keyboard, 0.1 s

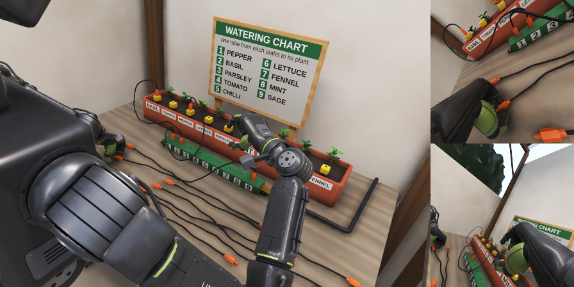R 76 411 662, -45 64 62, -17 -74 65, 22, tips 15 21 124, 15 72 125, 7 44 74, -10 40 66, -21 39 60. L -307 668 852, 0 100 0, -32 0 -95, 5, tips 17 -30 107, 18 -57 108, 6 -43 74, -10 -40 66, -22 -39 59. Base. Camera 664, 4 56 83, 100 -8 0

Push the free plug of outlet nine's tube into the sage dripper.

R> x1 L> x5 thumb 0 -2 -1 index 0 1 -1
